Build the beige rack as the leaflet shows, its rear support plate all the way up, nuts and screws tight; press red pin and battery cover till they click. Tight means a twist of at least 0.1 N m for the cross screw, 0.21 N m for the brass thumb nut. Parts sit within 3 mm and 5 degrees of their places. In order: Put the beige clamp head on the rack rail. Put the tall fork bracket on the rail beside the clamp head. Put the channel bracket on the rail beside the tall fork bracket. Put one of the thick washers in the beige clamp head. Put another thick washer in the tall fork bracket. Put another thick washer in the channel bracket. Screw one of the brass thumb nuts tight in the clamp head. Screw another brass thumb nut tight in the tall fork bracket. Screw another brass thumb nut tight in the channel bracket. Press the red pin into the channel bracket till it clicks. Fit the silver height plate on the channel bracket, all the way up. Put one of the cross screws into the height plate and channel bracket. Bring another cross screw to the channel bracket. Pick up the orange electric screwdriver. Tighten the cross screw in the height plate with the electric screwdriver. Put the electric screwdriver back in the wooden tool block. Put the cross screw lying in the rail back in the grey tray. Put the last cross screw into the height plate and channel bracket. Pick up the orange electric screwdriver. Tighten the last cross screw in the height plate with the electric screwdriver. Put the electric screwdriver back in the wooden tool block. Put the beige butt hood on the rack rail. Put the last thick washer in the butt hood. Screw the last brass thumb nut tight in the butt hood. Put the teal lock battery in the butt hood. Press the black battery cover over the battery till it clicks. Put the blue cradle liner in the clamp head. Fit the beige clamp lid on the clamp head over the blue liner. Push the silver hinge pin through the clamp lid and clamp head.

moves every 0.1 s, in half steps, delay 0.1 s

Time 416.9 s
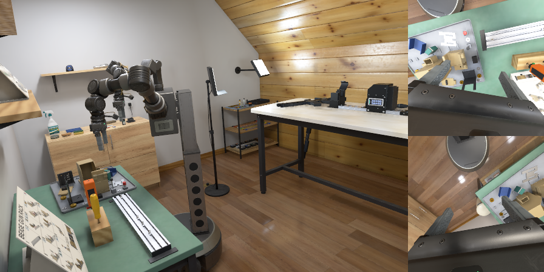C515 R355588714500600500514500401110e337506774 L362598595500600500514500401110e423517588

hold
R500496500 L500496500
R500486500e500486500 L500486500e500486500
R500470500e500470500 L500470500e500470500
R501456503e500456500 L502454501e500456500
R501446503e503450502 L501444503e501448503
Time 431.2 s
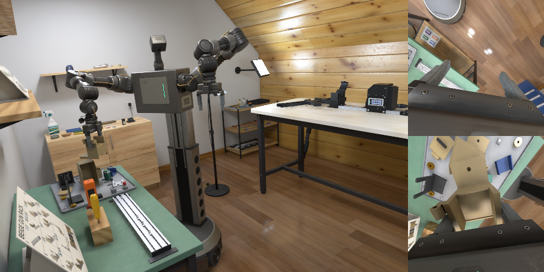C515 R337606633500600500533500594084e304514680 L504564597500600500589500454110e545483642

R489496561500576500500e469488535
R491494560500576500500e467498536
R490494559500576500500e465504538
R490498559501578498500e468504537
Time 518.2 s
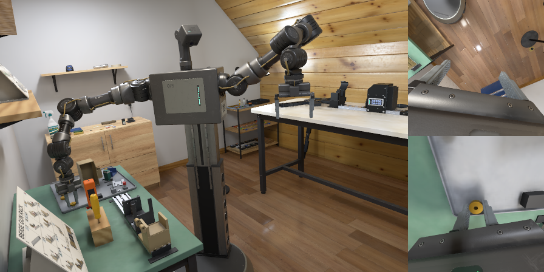C515 R319663571500600499574501567029e321550614 L582564518500600500597500475110e611483571

R552418492e493460512
R581428486e498468496
R601442480
R610448473
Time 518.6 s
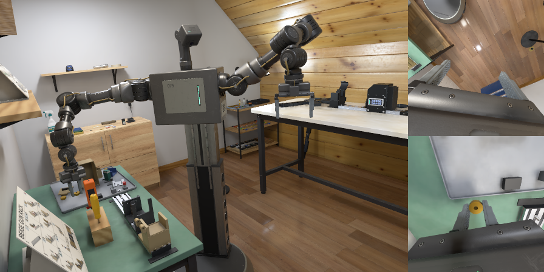C515 R330648569499600499574501567029e319542617 L582564518500600500597500475110e611483571

R612450470
R611450467
R609450463
R608450460e532480409
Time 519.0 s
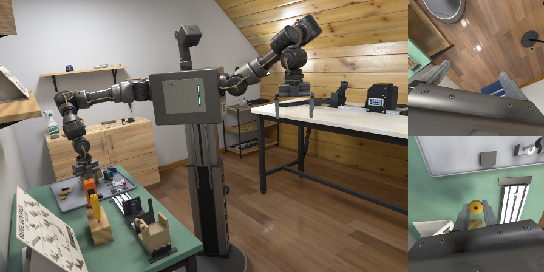C515 R351639563499600499574501567029e321540609 L582564518500600500597500475110e611483571

R607450455503502499500e537472401
R605450451e545472399
R602456447e554474399
R603466443
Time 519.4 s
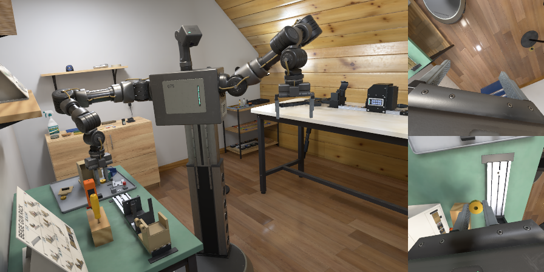C515 R371629555499600500575500566029e328535591 L582564518500600500597500475110e611483571

R603480438
R604486430e584474397
R600492425e589474404
R595490420498500499500e591482415
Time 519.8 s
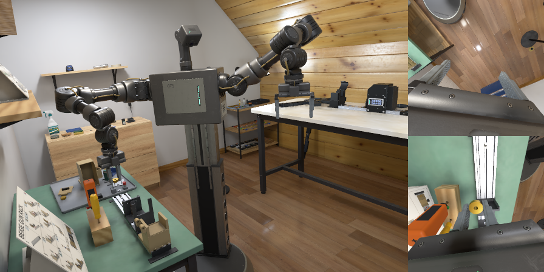C515 R391625542500600501575500566029e341532571 L582564518500600500597500475110e611483571

R594492419e590496426
R589490416e593494432
R583492413
R581490409
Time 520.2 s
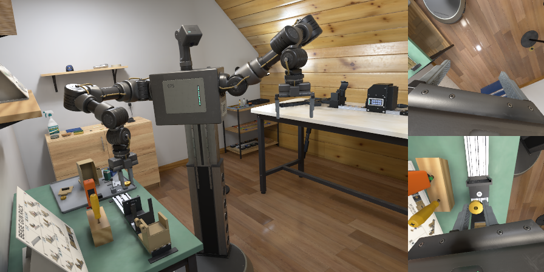C515 R409623526500600500575500566029e359529556 L582564518500600500597500475110e611483571

R577496404500502500500
R575504403
R568524403
R560546410
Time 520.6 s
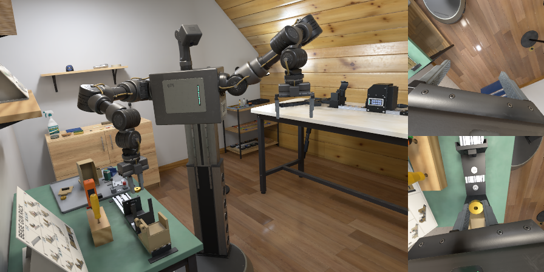C515 R424623508500600501576499565029e379530545 L582564518500600500597500475110e611483571

R546572425
R528590449
R512592472
R502578489
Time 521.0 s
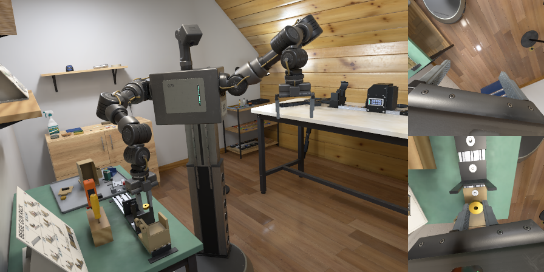C515 R432637495500600501576499566029e399540540 L582564518500600500597500475110e611483571

R497552498
R496526502
hold
hold
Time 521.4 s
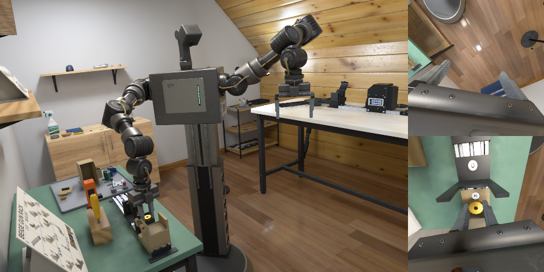C515 R432646494500600500576500566029e404549541 L582564518500600500597500475110e611483571

hold
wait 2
R497500501
R496500500
hold
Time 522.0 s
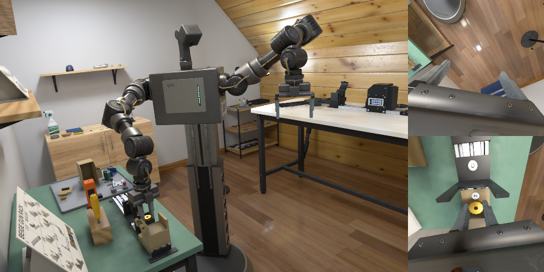C515 R432646494500600500576500566029e404549541 L582564518500600500597500475110e611483571

hold
hold
R502514501
R502530501
R501544503
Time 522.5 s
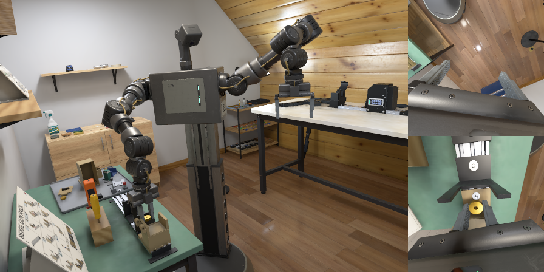C515 R432647494500600500576500566029e404549541 L582564518500600500597500475110e611483571

R500546500
R500538500
R500528500
R500520500
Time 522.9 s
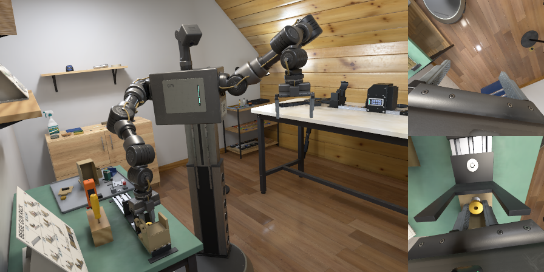C515 R432655494500600501576500565029e408556542 L582564518500600500597500475110e611483571

R500516500498502499500
R500510500498516499500
R500504500498532499500
R500504500500542500500
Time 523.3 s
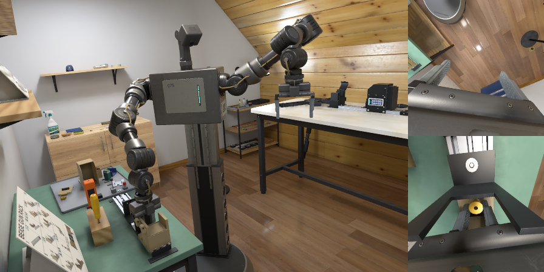C515 R432658494500600500578500563029e408558542 L582564518500600500597500475110e611483571

R500502500500542500500
R500496500500530500500
R500490500
R500488500
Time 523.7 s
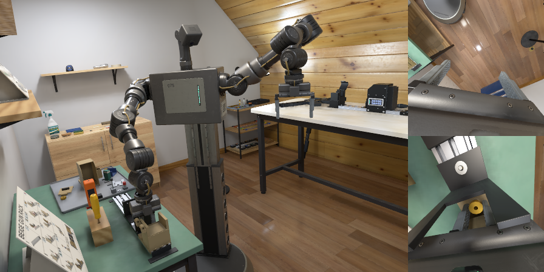C515 R432658494500600500591500542029e408560543 L582564518500600500597500475110e611483571

hold
hold
hold
R500494500500500500510
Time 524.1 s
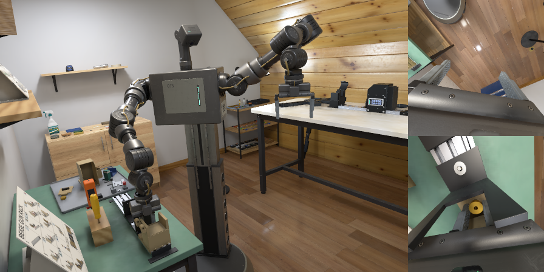C515 R432658494500600500591500541029e407560543 L582564517500600500597500475110e611483571

R499498502500498500506
R499502502500488500500
R496504502500480500500
R486506508500478500500
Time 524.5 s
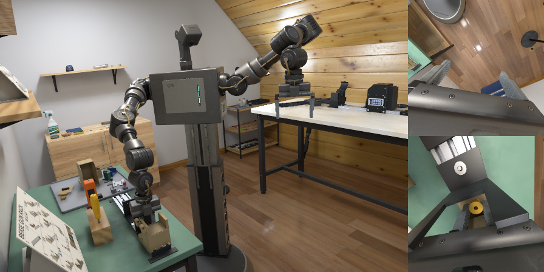C515 R432658494500600500590500543029e408560543 L582564518500600500597500475110e611483571

R479508511500482500500
R491506492
R510504471
R523502474
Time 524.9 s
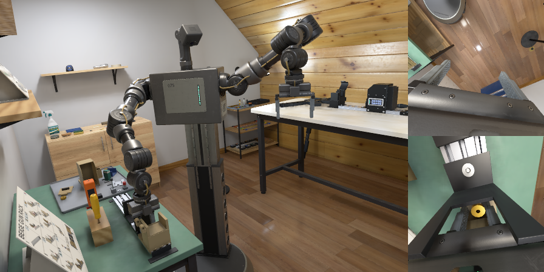C515 R430659495501600500584499554036e406560543 L582564518500600500597500475110e611483571

R523502493
R504504524e460488497
R483502539
R471500532
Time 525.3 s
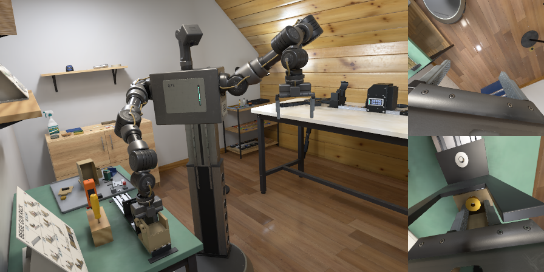C515 R434659493500600500585501553036e411560543 L582564517500600500597500475110e611483571

R474498508
R495500478
R518500462
R529500468
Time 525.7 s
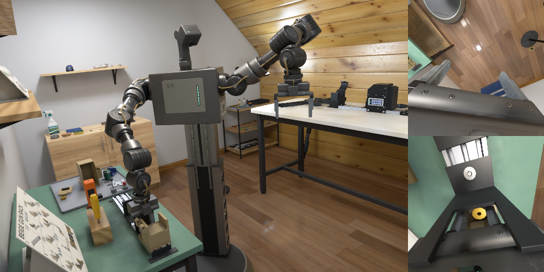C515 R429659497501600500584500553036e405559543 L581563518500600500597500475110e611483571

R524500491
R502502524
R480500541
R469498532
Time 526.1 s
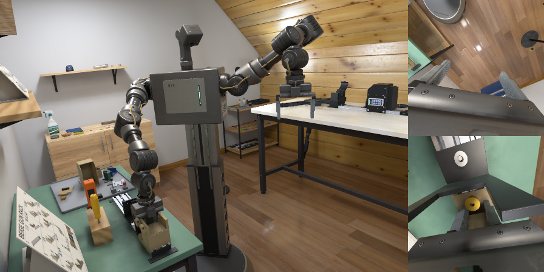C515 R434660493500600500585500553036e411560543 L582564517500600500597500475110e611483571

R475498506
R498498473
R519502460
R529500468
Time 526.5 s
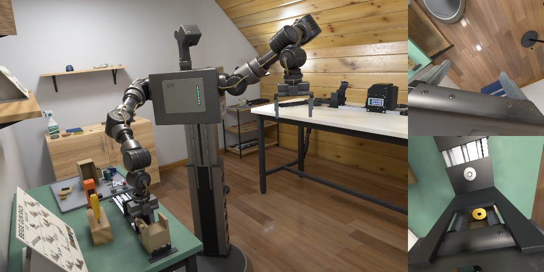C515 R430659496501600500584499554036e405560543 L581563518500600500597500475110e611483571

R523500493
R503502525
R481500540
R471498532
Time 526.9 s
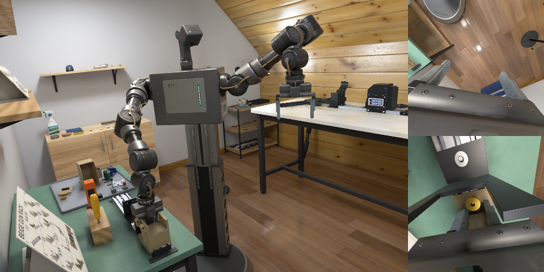C515 R434659493500600500585500553036e411561543 L582564517500600500597500475110e611483571

R475498506
R497498475
R518500459
R527500467
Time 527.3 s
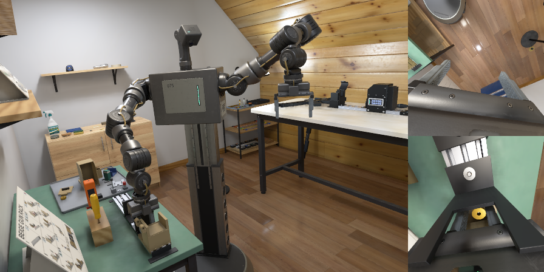C515 R430659496501600500584499554036e405560543 L582563518500600500597500475110e611483571

R525500494
R503502525
R481500540
R471498532
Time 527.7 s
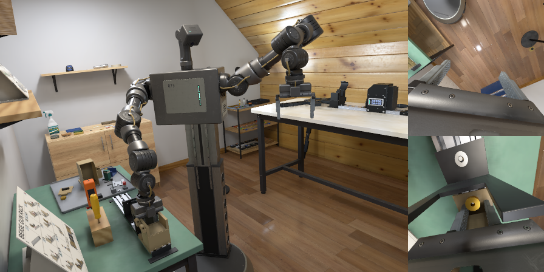C515 R434659493500600500585500553036e411561543 L582564517500600500597500475110e611483571

R475498506
R496500476
R518502462
R528500470
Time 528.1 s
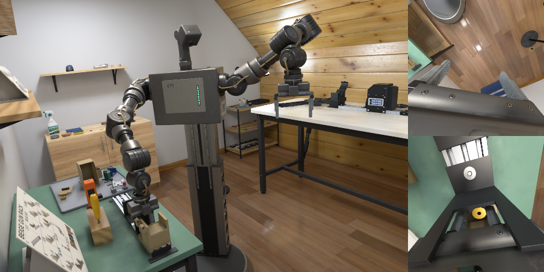C515 R430659496501600500584500554036e405561543 L582563518500600500597500475110e611483571

R523500493
R503502525
R481500540
R471498529
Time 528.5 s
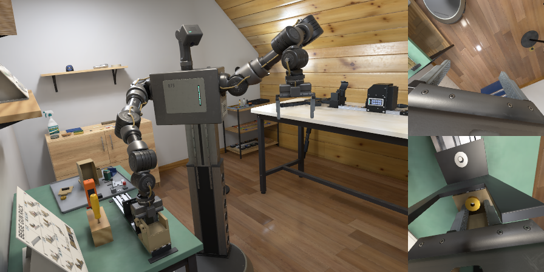C515 R434659493500600500585500553036e411561543 L582564517500600500597500475110e611483571

R476498504
R497500475
R519502460
R529500468
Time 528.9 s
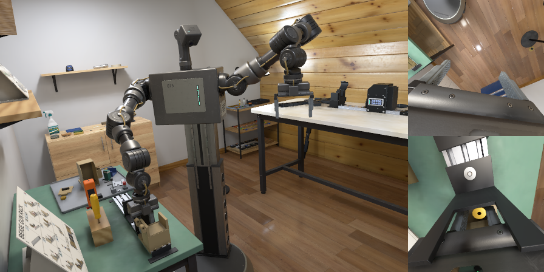C515 R430659496501600500584499554036e405561543 L582563518500600500597500475110e611483571

R523500493
R501502526
R480500541e418486500
R471498532
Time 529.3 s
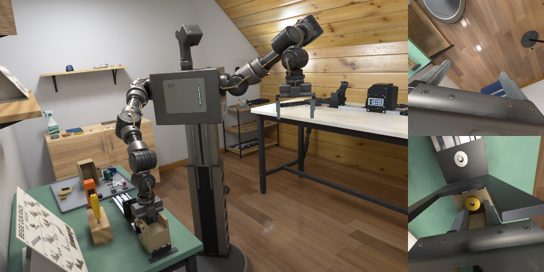C515 R434660493500600500585500553036e412562543 L582564517500600500597500475110e611483571

R475498506
R497498475
R518500459
R529500468
